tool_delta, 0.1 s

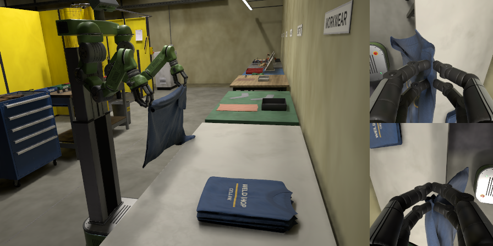R -203 287 1376, 36 93 -11, -89 38 27, 0, tips 18 -3 147, 18 6 148, -18 10 146, -18 -6 147. L -26 288 1957, 36 93 -10, 89 -37 -26, 1, tips 17 8 146, 18 -9 145, -18 -8 147, -18 10 146. Base. Camera 1448, -1 28 96, 100 5 0

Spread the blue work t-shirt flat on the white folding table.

R500498502500500500500t500527483i500462473m500466479r500535476 L500502502500500500499t501476486i500533480m500534476r500465478 B502500500
